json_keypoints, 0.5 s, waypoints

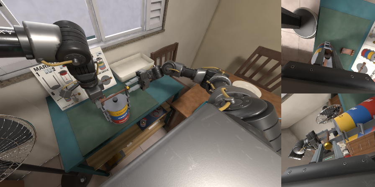R 468 -210 214, -7 100 0, -25 -1 -97, 31. L 457 -37 221, -1 7 -100, 100 7 0, 24. Base. Camera 114 -44 620, 53 -37 -76, -57 -82 0
{"right": {"points": [476.4, -329.9, 213.6, 474.6, -209.9, 238.7, 461.8, -210.5, 189.4]}, "left": {"points": [457.9, -45.8, 340.9, 478.4, -35.7, 221.2, 435.0, -38.6, 221.4]}, "base": [0.0, 0.0, 0.000]}

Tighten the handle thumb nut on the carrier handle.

{"right": {"points": [476.2, -329.8, 213.6, 469.0, -210.1, 237.8, 466.7, -210.1, 190.0]}, "left": {"points": [457.9, -46.0, 341.4, 466.7, -36.6, 221.7, 446.7, -37.9, 221.8]}}
